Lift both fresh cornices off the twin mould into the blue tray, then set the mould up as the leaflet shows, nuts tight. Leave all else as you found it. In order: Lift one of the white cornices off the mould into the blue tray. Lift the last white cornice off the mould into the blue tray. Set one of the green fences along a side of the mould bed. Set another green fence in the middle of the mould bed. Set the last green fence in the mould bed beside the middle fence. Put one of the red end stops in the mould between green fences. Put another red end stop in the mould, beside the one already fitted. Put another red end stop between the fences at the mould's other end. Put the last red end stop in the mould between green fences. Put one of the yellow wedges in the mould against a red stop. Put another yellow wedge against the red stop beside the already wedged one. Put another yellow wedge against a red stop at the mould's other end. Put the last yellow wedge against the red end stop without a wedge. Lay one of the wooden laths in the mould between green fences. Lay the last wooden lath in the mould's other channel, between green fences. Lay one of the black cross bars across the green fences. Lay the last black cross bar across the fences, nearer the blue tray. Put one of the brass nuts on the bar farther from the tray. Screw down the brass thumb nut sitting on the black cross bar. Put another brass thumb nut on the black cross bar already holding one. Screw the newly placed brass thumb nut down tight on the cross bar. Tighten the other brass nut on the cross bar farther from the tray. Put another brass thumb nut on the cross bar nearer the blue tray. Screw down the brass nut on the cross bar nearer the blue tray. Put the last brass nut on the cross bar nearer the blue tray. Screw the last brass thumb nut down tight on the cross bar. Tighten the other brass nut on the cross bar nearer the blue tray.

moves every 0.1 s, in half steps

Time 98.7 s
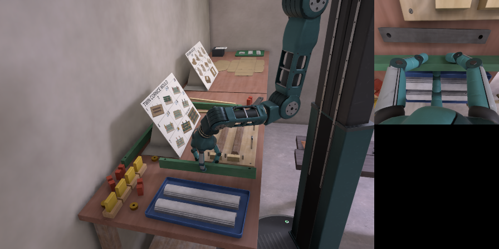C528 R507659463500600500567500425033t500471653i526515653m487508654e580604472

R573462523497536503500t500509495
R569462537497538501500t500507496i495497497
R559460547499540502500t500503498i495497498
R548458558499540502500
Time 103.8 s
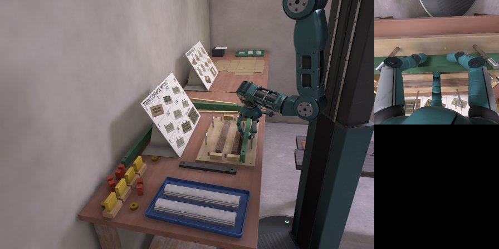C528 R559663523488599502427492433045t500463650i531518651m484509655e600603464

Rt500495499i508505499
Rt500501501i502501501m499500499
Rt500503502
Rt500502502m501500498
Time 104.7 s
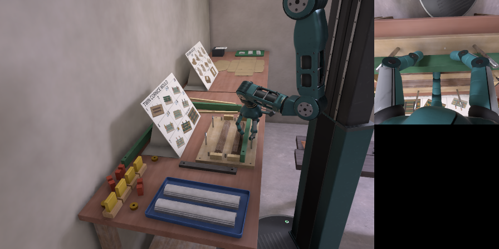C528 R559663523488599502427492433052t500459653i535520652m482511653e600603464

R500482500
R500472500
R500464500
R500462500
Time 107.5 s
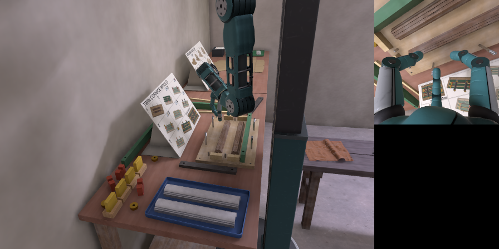C528 R530646544500600500405500468052t500460653i535520652m482511653e543604480

hold
hold
hold
hold
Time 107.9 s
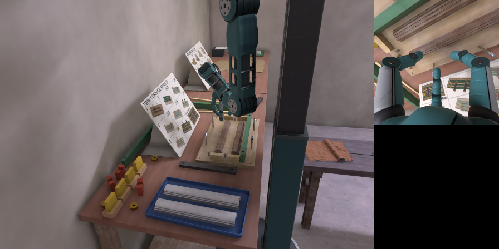C528 R531646543500600500405500467052t500460653i535520652m482511653e543604480

hold
hold
hold
R500498500500498500500 B500500500
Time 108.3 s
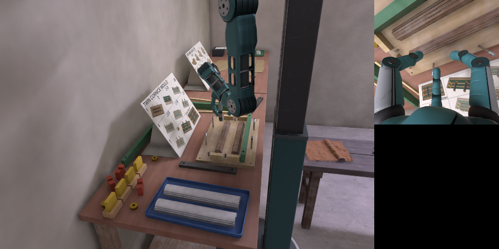C528 R531646543500600500405500467052t500460653i535520652m482511653e543604480

R494500500500492502500
R482500502502482502500
R472498503502474504500
R460496505504468504500
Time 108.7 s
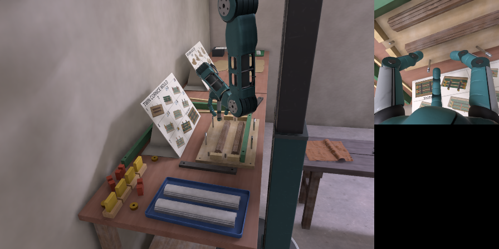C528 R527646544498600501411499455052t500460653i535520652m482511653e544604480

R450498505504464504500
R442498503504460504500
R438498504504460504500
R440498502506462502500
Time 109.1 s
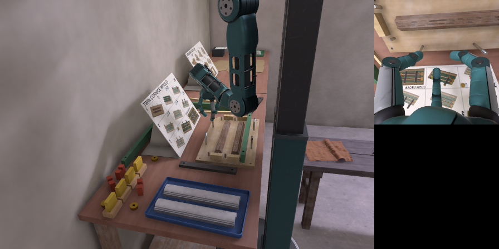C528 R515645545495600503427499432052t500460653i535520652m482511653e545604481

R444500497506462502500
R448500489506462502500
R450500481506462500500
R451500467506462500500
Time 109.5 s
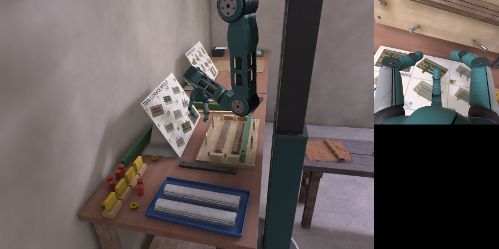C528 R505645543495600506445502416052t500460653i535520652m482511653e546604481

R451500455508460498500
R452500441508462498500
R454502431508462498500
R454502423506462498500
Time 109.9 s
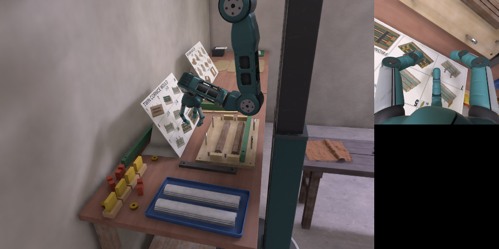C528 R494646529495599511474509404052t500460653i535520652m482511653e551604482

R456502415506462496500
R456502407508462494500
R455504401508464494500
R453506397508466494500
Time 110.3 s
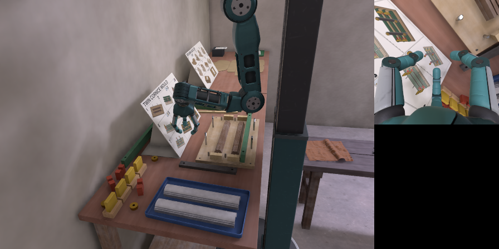C528 R486646513495599515498515401052t500460653i535520652m482511653e553604487

R451506397506468494500
R449506397506472492500
R445506397506476492500
R437506402506478492500
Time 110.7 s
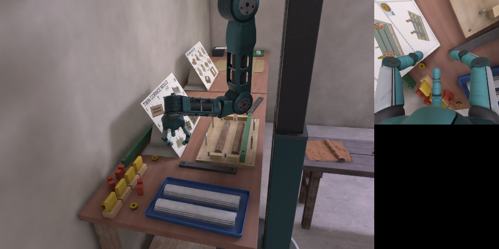C528 R474647489497598521521521405052t500460653i535520652m482511653e541605488

R430506410506482494500
R420508426504486494500
R411508442504490494500
R399508467
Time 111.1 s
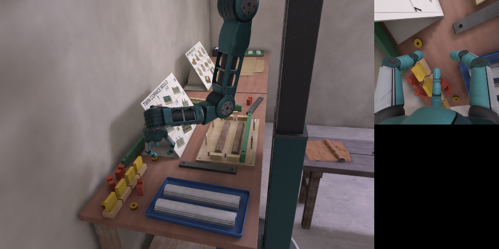C528 R457649475500597525531524408052t500460653i535520652m482511653e523602478

R396508491502500498500
R398506519500504500500
R407504538500506500500
R419504548500506502500
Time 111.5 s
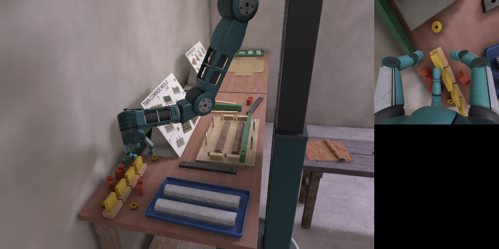C528 R437650479502597526528524407052t500460653i535520652m482511653e504596472

R431504550498506502500
R443504549498506502500
R453504545
R469502531500502502500
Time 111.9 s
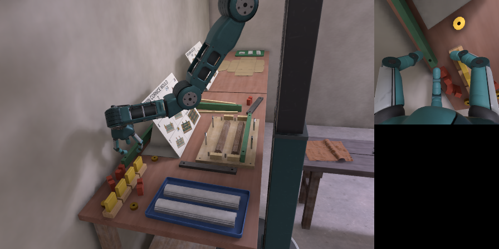C528 R425651489502597525525523406052t500460653i535520652m482511653e493589474

R484500516500502502500
R494500506
hold
hold
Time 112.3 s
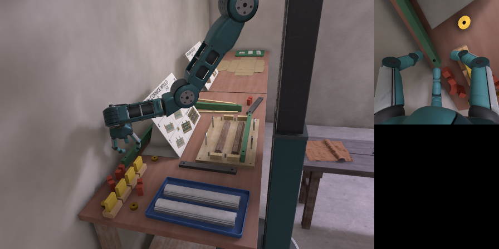C528 R424651490501597525524524406052t500460653i535520652m482511653e490588475

hold
Rt500502500i490494500m490506500
Ri490494502
Ri490494501m490506500
Ri490494500m491505500
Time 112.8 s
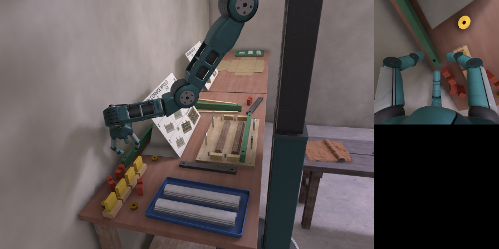C528 R424651490501597525524524406051t500461653i527515654m473516653e491588475

hold
hold
hold
hold
hold
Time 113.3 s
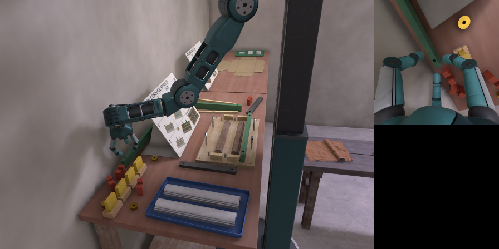C528 R424651490501597525524524406049t500461653i519511653m467519653e491588475

R500500504
R498502510
R497508522502500500500
R495510532504500500500
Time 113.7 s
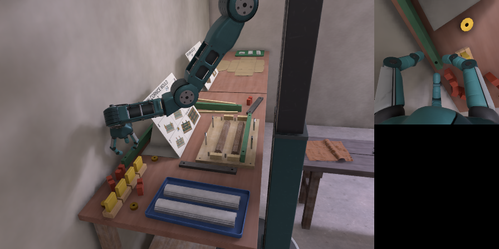C528 R424652493502597526524525406049t500461653i519511653m467519653e490588476

R495514540504502502500
R495514542504502502500
R497514544504500502500
R501512542
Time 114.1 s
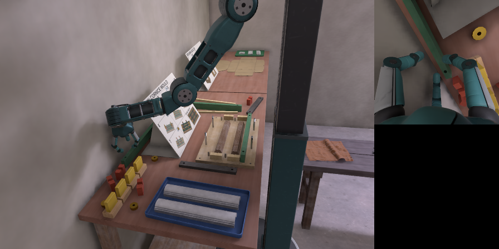C528 R423655501501596528523527407049t500461653i519511653m467519653e489588479

R507512540
R509508538
R509508536
R509512534
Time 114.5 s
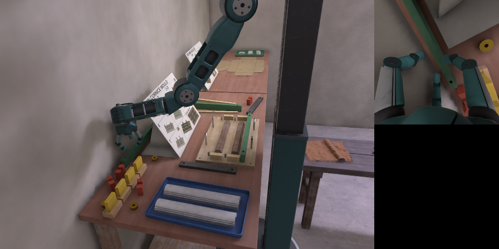C528 R424657510500596528523527407049t500461653i519511653m467519653e492590482

R509516530
R509520524
R507522522
R507522520
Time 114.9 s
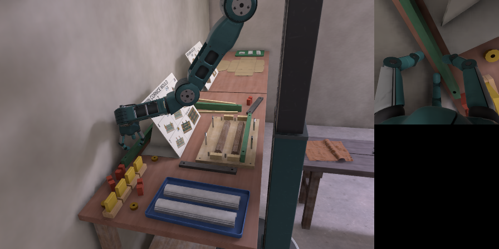C528 R426661515501596528523527407049t500461653i519511653m467519653e493591485

R504522516
R504522512
R502520508
R500516504
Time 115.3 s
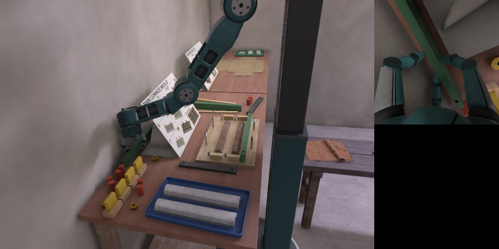C528 R427666517501596528523527407049t500461653i519511653m467519653e492590486

R500512502
hold
R500502500
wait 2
Rt500509500i491495500m508495500
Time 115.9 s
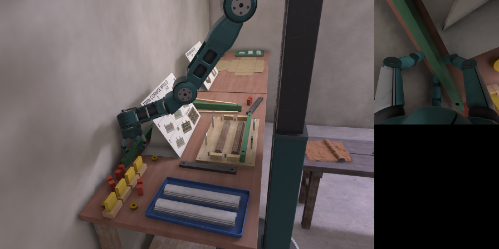C528 R427667517500596528523527407049t500461653i519511653m467519653e491589486

hold
Rt500508500
Rt500504500i494497499
Rt500505499i491495497m504498499
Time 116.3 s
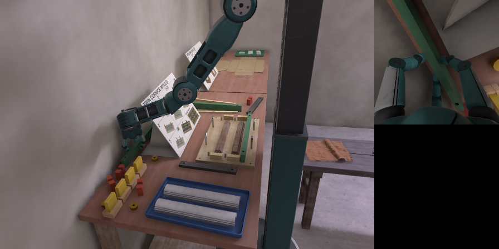C528 R427667517500596528523527407036t500469653i514508654m473516653e491589486

Rt500507498i489493494m505497498
Rt500508497i486492492m506496497
Rt500509497i485491491m507496497
Ri484491491m508495497
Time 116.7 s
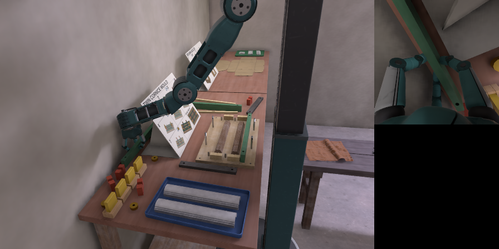C528 R427667517500596528523527407033t500471652i513508654m474515652e491589486

Ri483490490
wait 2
R500498500
R500496500
R500488498
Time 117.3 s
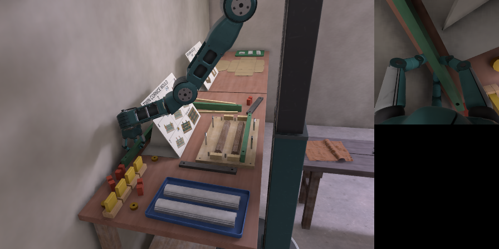C528 R427667517501596528523527407032t500472652i513508654m474515652e491590486

R500478498
R500470496
R500464494
R502458490
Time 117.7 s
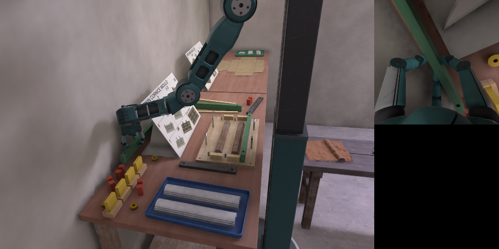C528 R427661516500596528523527407032t500472652i513508654m475515652e494591486

R502456490
R502458490
R502464490
R502474492
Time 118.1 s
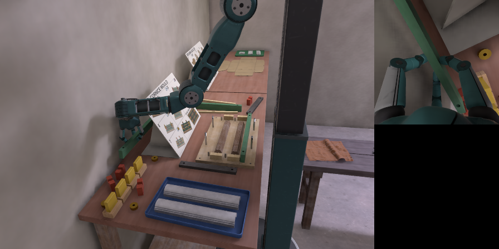C528 R427654515500596528523527407032t500472652i513508654m475514652e496593485

R500484496
hold
hold
R500498500502500500500
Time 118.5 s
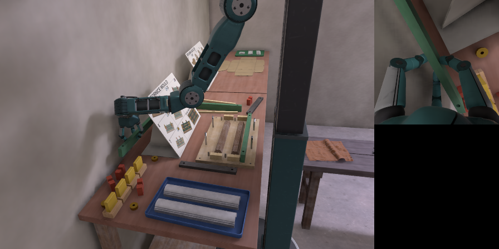C528 R427651514500596528523527407031t500472652i513508654m475514652e497593485

hold
hold
R498500496
R496500488
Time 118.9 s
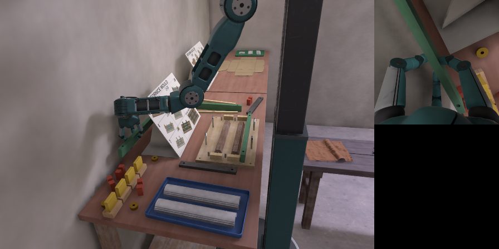C528 R427651513500596529523528407031t500472652i513508654m475514652e496593485

R493498474
R491498460
R487498448
R485498442
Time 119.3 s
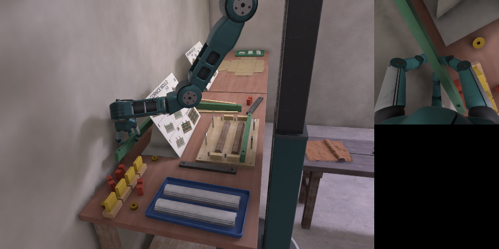C528 R425651505500596529523528407031t500472652i513508654m475514652e494591481

R484496438
R488494436500498500500
R490488430502496500500
R494484424502494500500
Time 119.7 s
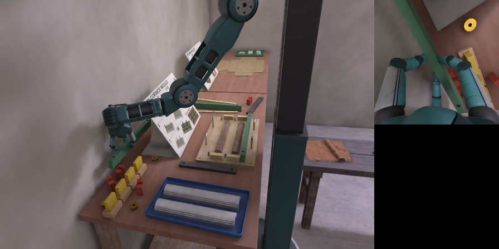C528 R422650493500596529525528407031t500472652i513508654m475514652e490588475

R498482420502492498500
R502482418502490498500
R510480414504488498500
R518480414504486500500
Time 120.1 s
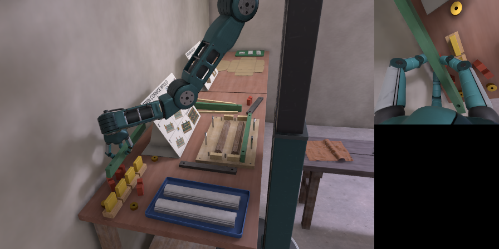C528 R423646474498595531532530410031t500472652i513508654m475514652e489585467

R526480413502486500500
R534482413502484500500
R542484417502482500500
R552486421500482498500
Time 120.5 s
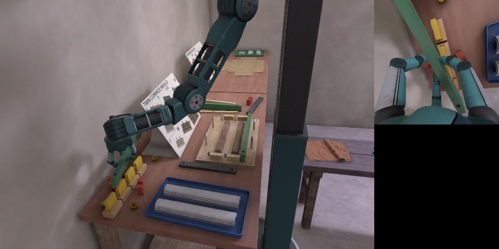C528 R429643458494594532541532415031t500472652i513508654m475514652e495587459

R554488429500484498500
R548490437500486500500
R535494459500490500500
R519496478500494500500
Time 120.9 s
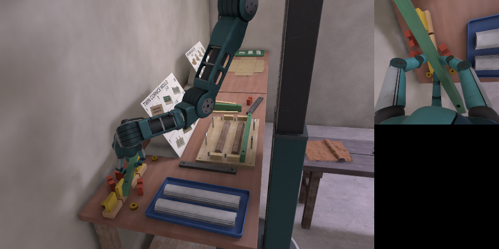C528 R439641445491595531550531419031t500472652i513508654m475514652e502589456

R508498492
hold
hold
R504498494500498498500
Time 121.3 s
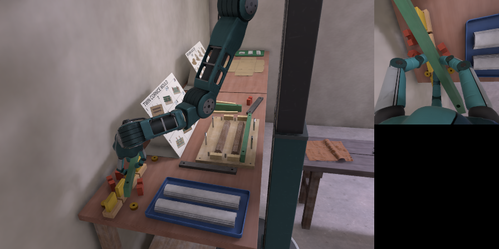C528 R440641444491595531551531420031t500472652i513508654m475514652e503590455

R510498484502496496500
R519498464502490494500
R529500447502486492500
R534502435502482492500
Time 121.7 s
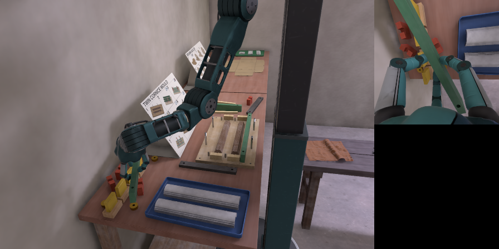C528 R443641437493595531557530423031t500472652i513508654m475514652e504589452

R534504437502482492500
R525504455500488494500
R515504476500494496500
hold
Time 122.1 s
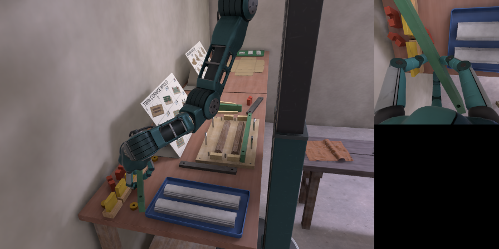C528 R449642427494595531565527429031t500472652i513508654m475514652e506587447

hold
hold
hold
B499500500
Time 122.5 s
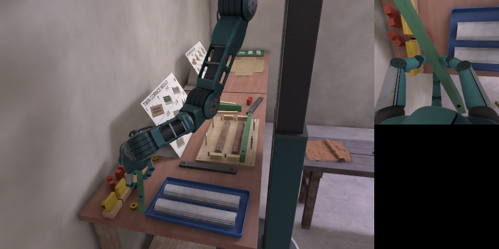C528 R449642427494595531565527429031t500472652i513508654m475514652e506587447

B493500500
B481500500
B467500500
B454500500
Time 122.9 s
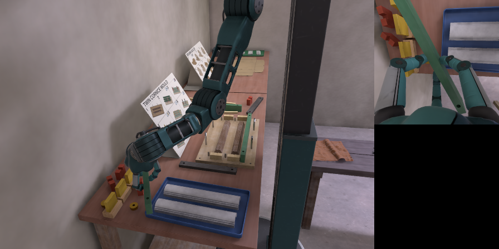C528 R456642425495595531565526429031t500472652i513508654m475514652e513587445

R512494496 B445500500
B438500500
B435500500
B435500500
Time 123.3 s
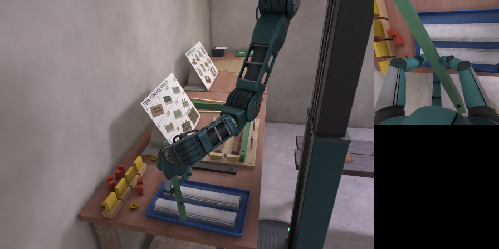C528 R479642418494595531565527429031t500472652i513508654m475514652e536587438

B438500500
B445500500
B454500500
B467500500
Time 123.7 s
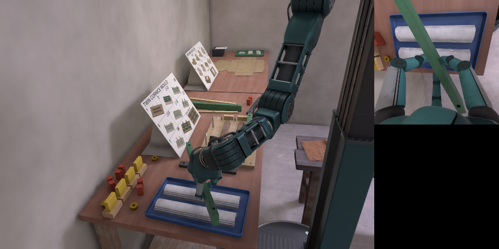C528 R504641411494595531565527429031t500472652i513508654m475514652e558587432

B480500500
B493500498
B500500491
B501500478
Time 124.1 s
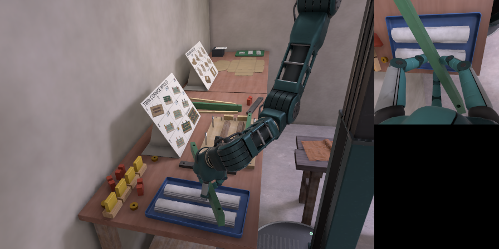C528 R506642411494595531564527429031t500472652i513508654m475514652e563587431

B500500464
R502496502 B500500451
R504496502 B500500441
B500500432
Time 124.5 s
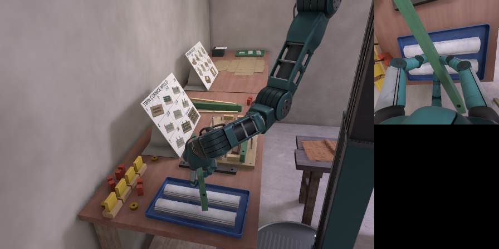C528 R499642429499595532553527420031t500472652i513508654m475514652e559587438

R498500502 B500500426
B500500421
B500500420
R503498501 B500500420
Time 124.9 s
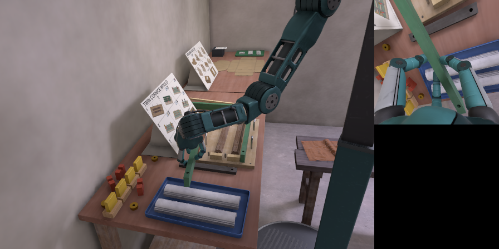C528 R493642456507595531534527410031t500472652i513508654m475514652e554587451

B500500424
B500500429
B500500437
B500500446
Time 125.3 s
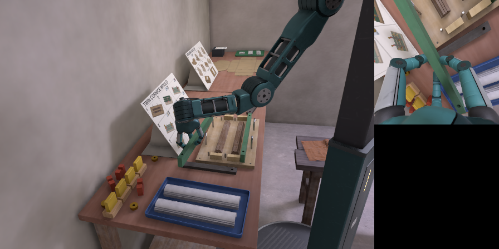C528 R494642478512595529517527405031t500472652i513508654m475514652e553587464

B500500457
R500498497 B500500470
B500500484
R499498496
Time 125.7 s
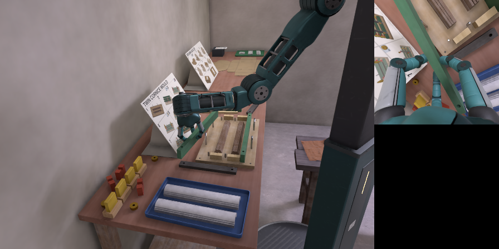C528 R496642490515595528508527404031t500472652i513508654m475514652e553587470

hold
hold
hold
hold
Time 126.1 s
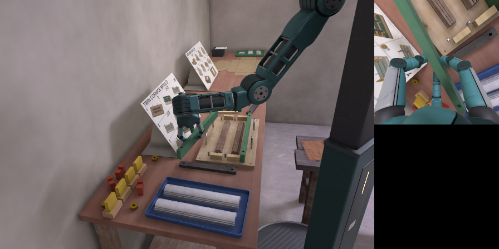C528 R496642489515595528508527404031t500472652i513508654m475514652e553587470

hold
R508498504
R518500509500498500500
R539502522500494500500
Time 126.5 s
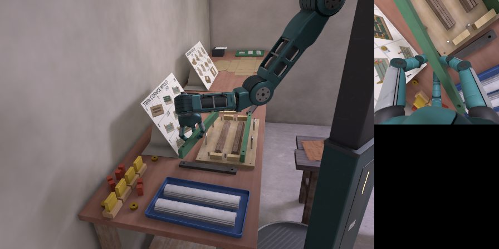C528 R497642490514595528508527404031t500472652i513508654m475514652e555588471

R560504536500492500500
R576508546502490499500
R583512551502490499500
R583520551502488499500
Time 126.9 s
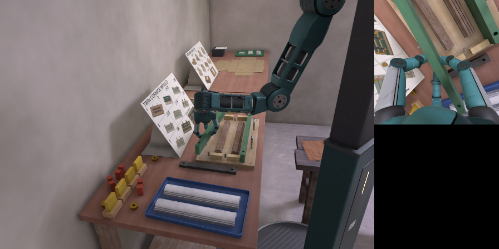C528 R511643499513595529515527405031t500472652i513508654m475514652e572598476

R582528549502488499500
R579532546502490499500
R578532545500490500500
R569532540501490502500
